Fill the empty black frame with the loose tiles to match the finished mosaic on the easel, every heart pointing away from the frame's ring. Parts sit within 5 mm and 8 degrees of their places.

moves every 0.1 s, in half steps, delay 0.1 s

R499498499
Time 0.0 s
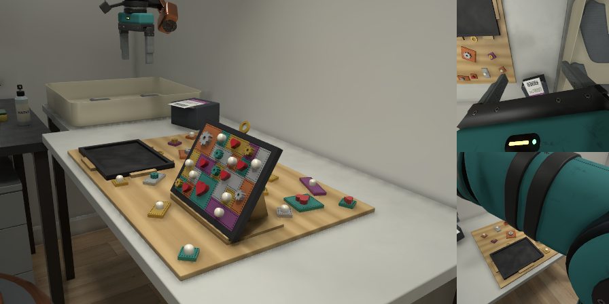C519 R435535553500600500429500571110

R500494477500498500500
R503490446500494500500
R506484412500490500500
R508480390500486500500
R510478379500484500500
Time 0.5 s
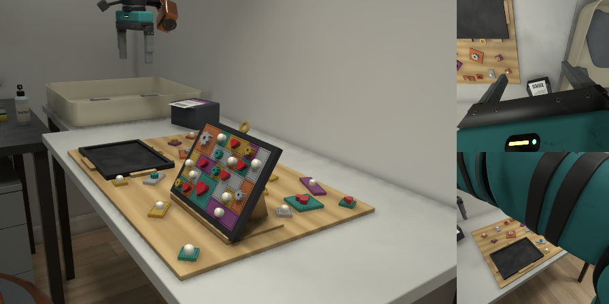C519 R436533539500600500425500567110

R509478374500482500500
R509480374500482500500
R510478374499482498500
R511478374499482498500
R510478375499482498500
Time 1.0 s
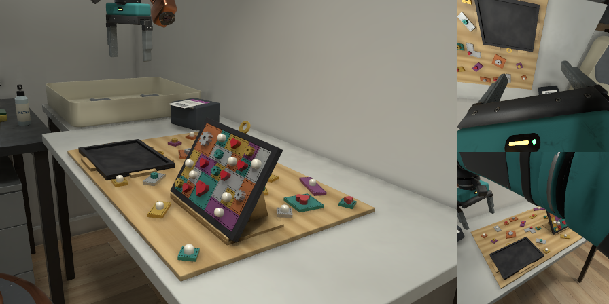C519 R438529510500600501417500555110

R511480375499482498500
R510478376497482499500
R509478374497480499500
R510478373497480499500
R510478374497482499500
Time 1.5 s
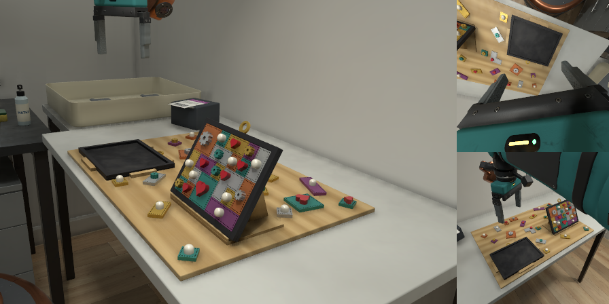C519 R441524481500600501409500541110

R510478374497482499500
R509480379498482501500
R508480383498484501500
R509482399497486499500
R506484416497490499500
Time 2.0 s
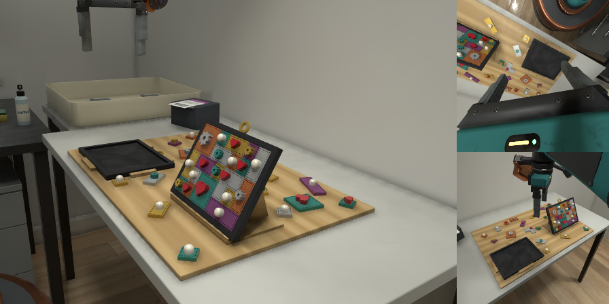C519 R443520454500600501404500529110

R505490442
R502492464498498501500
R501496483
hold
hold
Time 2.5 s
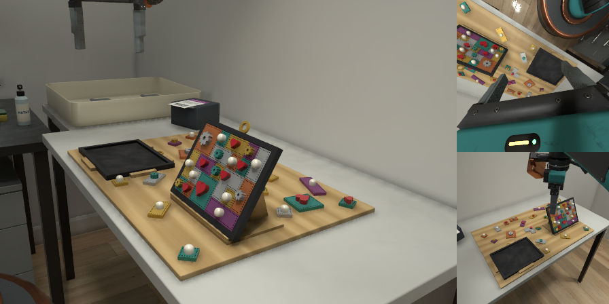C519 R444519445500600500404500526110

hold
hold
hold
R496496499
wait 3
R514518521500506500460
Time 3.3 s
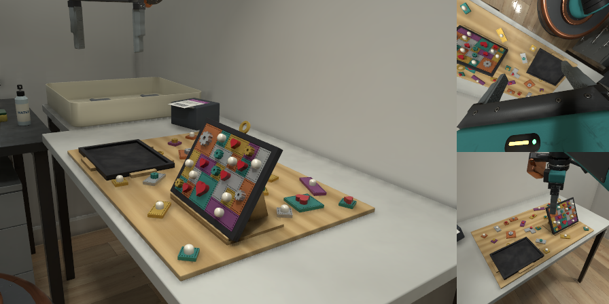C519 R444519445500600500404500526110

R528540544502512499460
R544560567500522500460
R551568577500528500464
R554574583500534500500
R553576584502534499500
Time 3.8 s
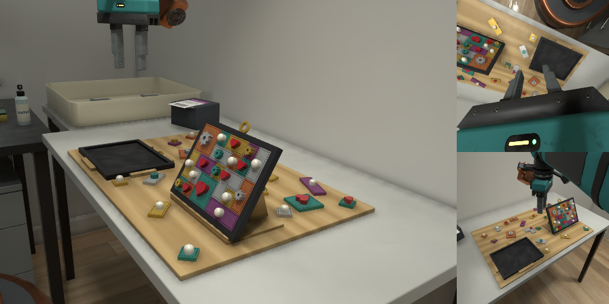C519 R454532460499600499410500543040

R551578582501534497500
R551578582501534497500
R552580581502534499500
R553580580502534499500
R550582578502534499500
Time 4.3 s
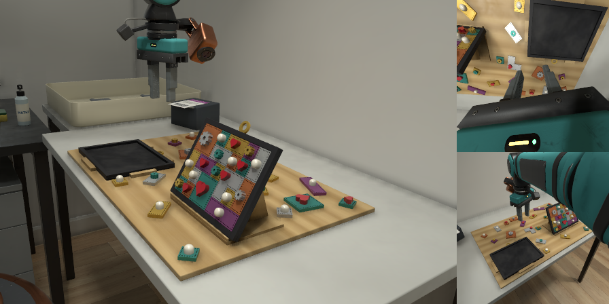C519 R466551479500600499425500566040

R547586576502534499500
R543588567501534499500
R538586559501530499500
R525576542501524498500
R515562526501516498500
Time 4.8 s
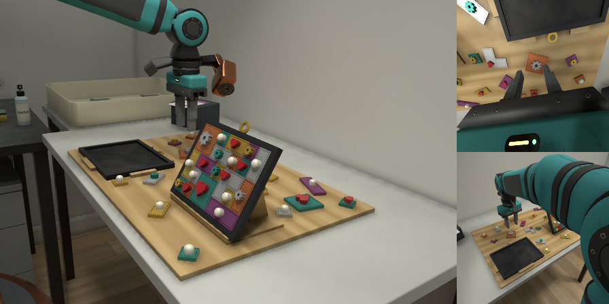C519 R476571495500600499444500583040

R505538511
R502520504
hold
hold
hold
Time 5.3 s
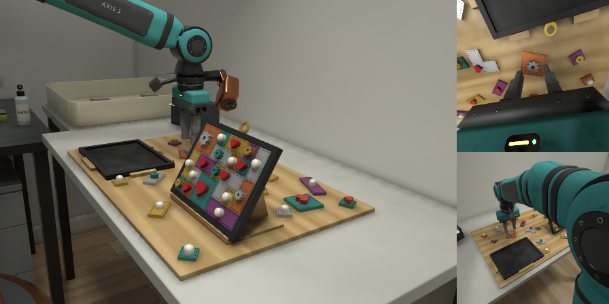C519 R477577496500600500447500585040

R497506501
R497516501
R499526502
R498528499
R498524499
R498516499
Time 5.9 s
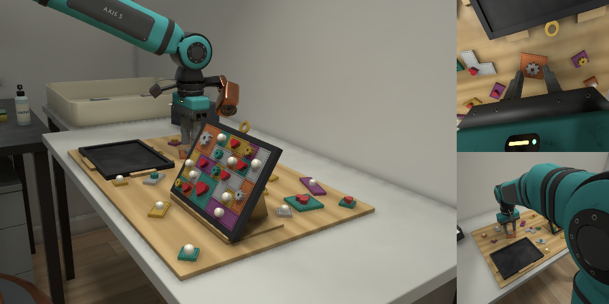C519 R477582496500600500447500585040

R497508501
R497502501500502500500
hold
hold
R498498499500500500460
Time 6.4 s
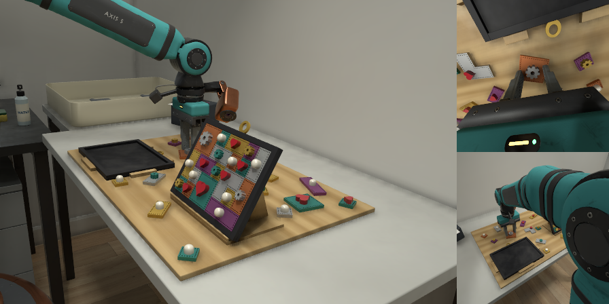C519 R477584496500600500448500585040

hold
hold
hold
R498494499
R498478499
R497458501500498500500
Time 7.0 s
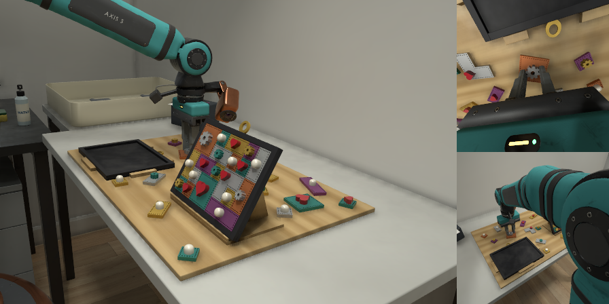C519 R477584496500600500448500585026

R487440502500494500500
R474434505500490500500
R448436512500482500500
R424442517500476500500
R406456522500474500500
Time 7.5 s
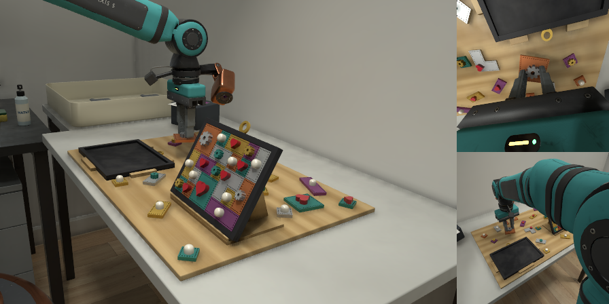C519 R471571498500600500441500580026

R399470523500474500500
R395486522502472501500
R396496521501472501500
R402514521501474501500
R414528518501476501500
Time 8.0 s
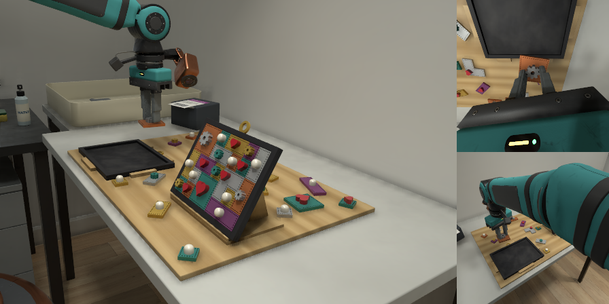C519 R448566503501600500424501565026

R441542513501482502500
R465544507501488502500
R485540503
R494532499500498500500
R499524498
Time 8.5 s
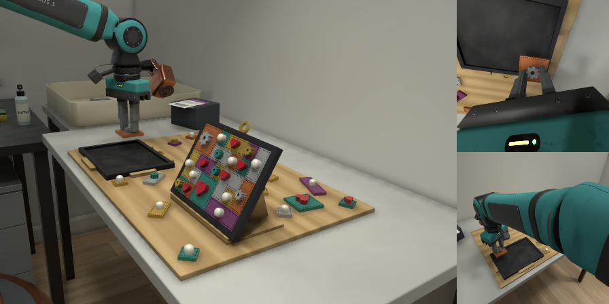C519 R438576505500600500417500556026

R499518498
R499512498
R499508498
R499504498
hold
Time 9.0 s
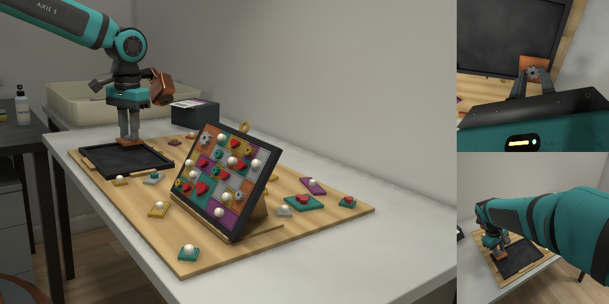C519 R438580505500600500417500556026

hold
hold
R499502498
R499506498500502500500
R499510498
R498510501
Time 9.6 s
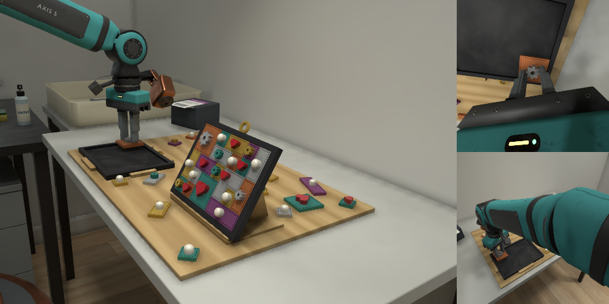C519 R438581505500600500418500557026

R499508506
R500504507
R499502506
R499500503
hold
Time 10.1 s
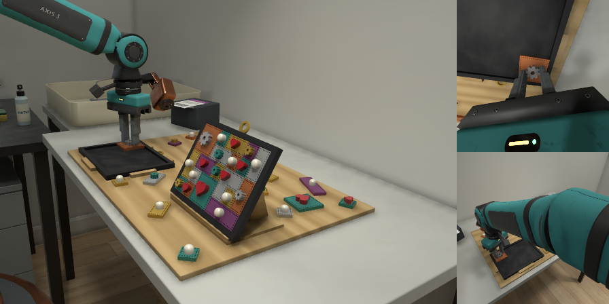C519 R438583506500600500418500557026

hold
R499498498500500500510
R499498498500500500504
hold
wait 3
R497480499
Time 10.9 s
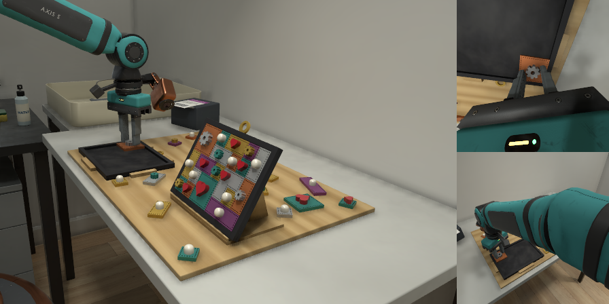C519 R438583506500600500418500557030

R499460496
R505442482502504499500
R512440460503510498500
R523448432505518497500
R530458410506522495500
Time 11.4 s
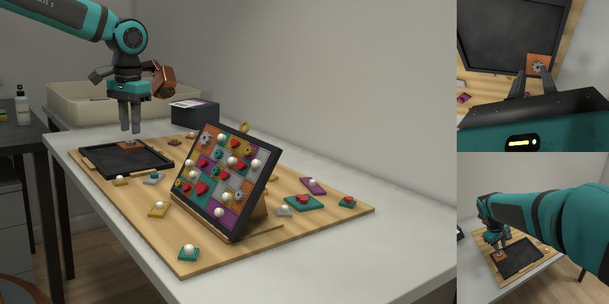C519 R440572500501600502421500561030

R536468396505524493500
R539476391505526493500
R539484389504526493500
R539488388504526493500
R539492388503524492500
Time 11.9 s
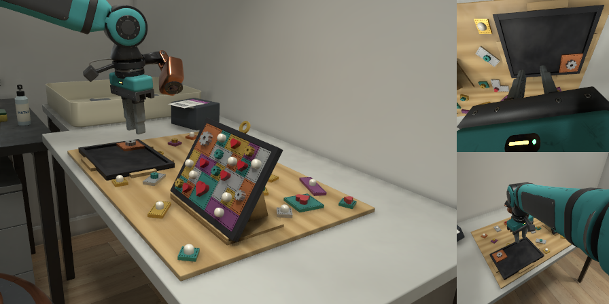C519 R449567475506600506435499576030

R538494388503526492500
R540498389502526492500
R540498388502526492500
R539502388502526492500
R538506388502526490500
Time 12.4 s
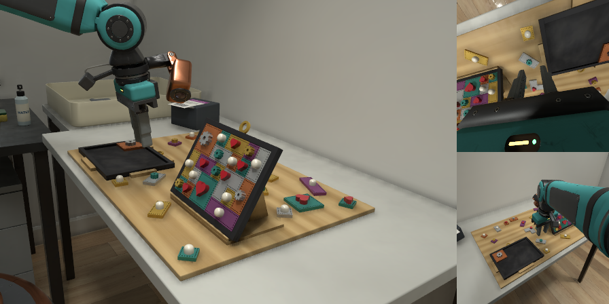C519 R459566449513599508453499588030

R539510389503524491500
R540514391503524490500
R538522396502524492500
R533530406499524492500
R523538428499518494500
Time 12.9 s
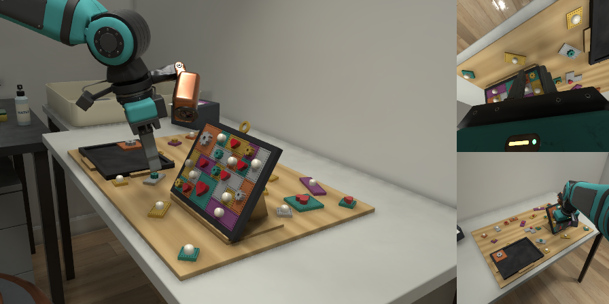C519 R468570424521597508471499596030

R514540455498512496500
R506532478
R502518492
R498506498
hold
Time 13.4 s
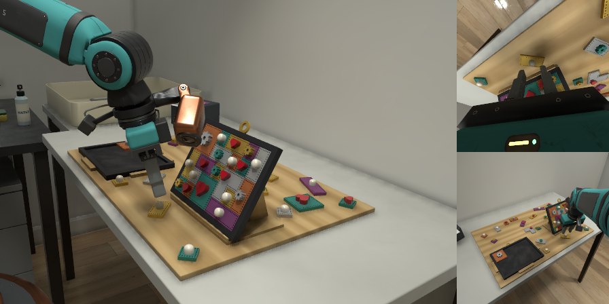C519 R470577418523597506476500597030

hold
hold
R498506500500500500497
R498516500
R498524498
R498526498
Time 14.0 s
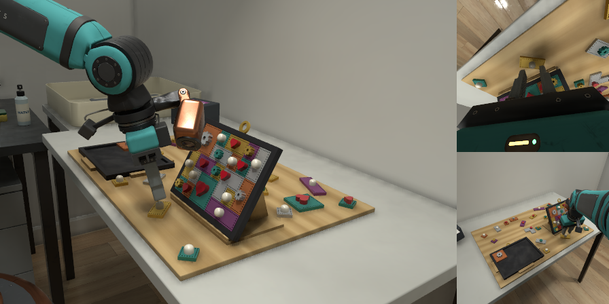C519 R470580418523597506476500597027

R498524500
R500518500
R498508500
hold
hold
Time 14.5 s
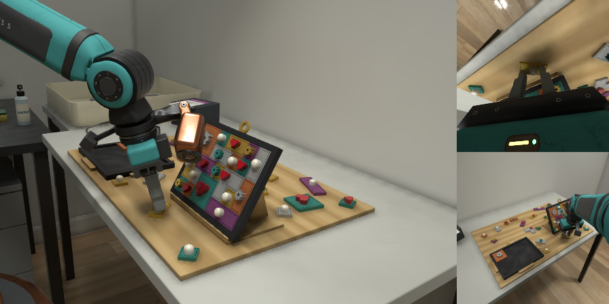C519 R470584418523597506476500597027

R498498500
hold
R498498500500502500473
hold
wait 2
R498494500
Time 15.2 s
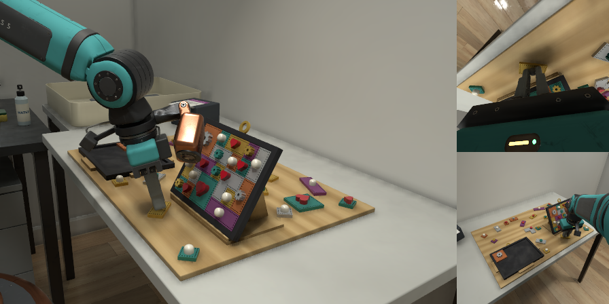C519 R470584418523597506477500597012

R498478500
R496460502
R488444516500504498500
R479438537500510498500
R462444563500518500500
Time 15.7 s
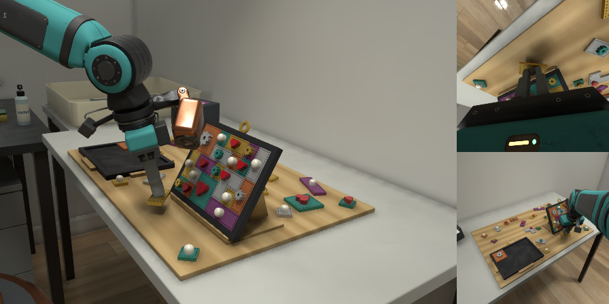C519 R468575421524597505480500598012

R451454583500524500500
R444466595500528500500
R441472601502530500500
R442480602502530502500
R441484603502528501500
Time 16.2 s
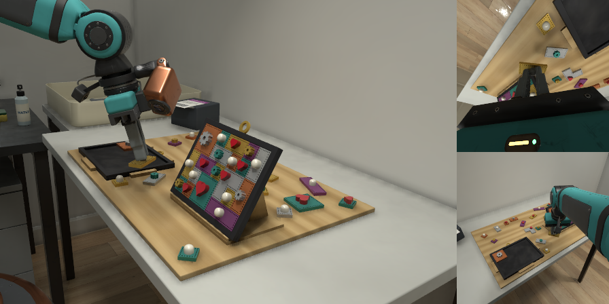C519 R456567443525597499502501600012

R441488603502528501500
R440490603503528501500
R442492603502528499500
R442496603503528501500
R441500604503530501500
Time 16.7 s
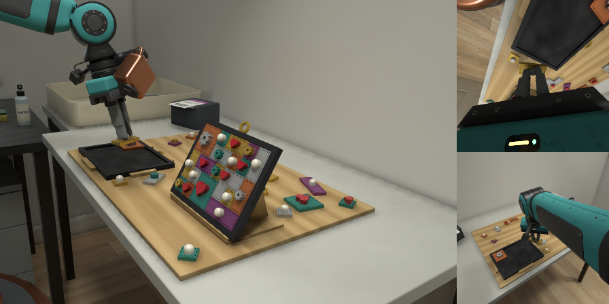C519 R443565467524597493525500597012

R440502604501530502500
R441506605501528502500
R442512601501528502500
R445520598503528503500
R450528589503526503500
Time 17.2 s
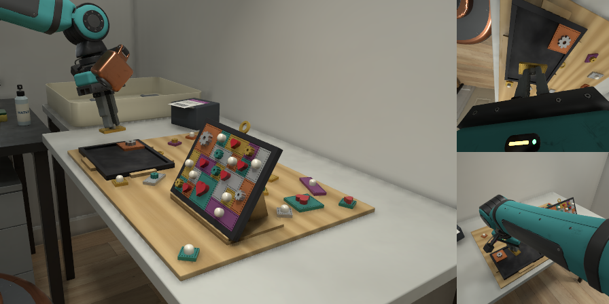C519 R430567491522597488548500588012

R462536567503520503500
R474540542501512501500
R485538519501506501500
R495532506
R499524502
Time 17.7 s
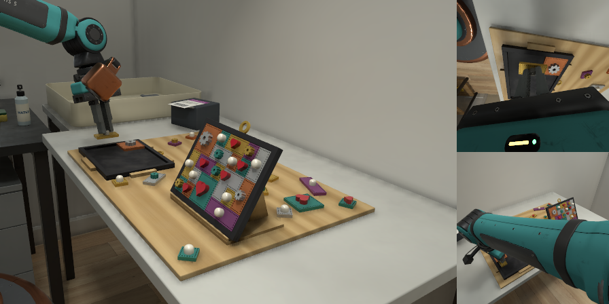C519 R424576501520597486556500583012

R500518500
R498512499
R498508499
R498504499
hold
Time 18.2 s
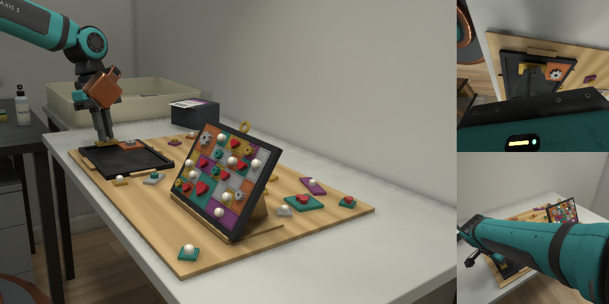C519 R424579501520597487556500583012

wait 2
R500502497
R500506497
R500510497
R498510499
R499508502
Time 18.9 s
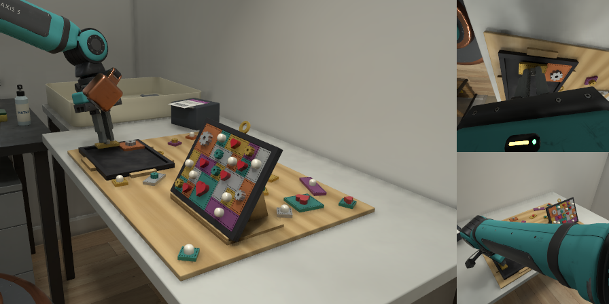C519 R424581501520597487556500583012

R499504504
R500502506
R500502503
hold
hold
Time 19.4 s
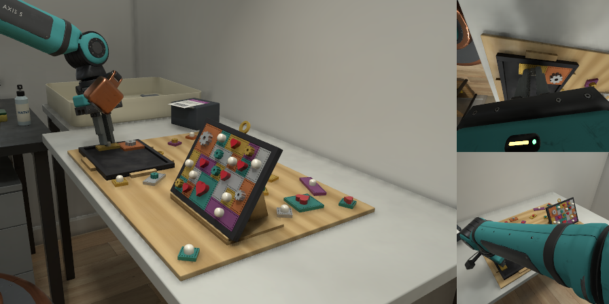C519 R424582501520597486556500583012

hold
R498498499500500500510
R498498499500500500505
hold
hold
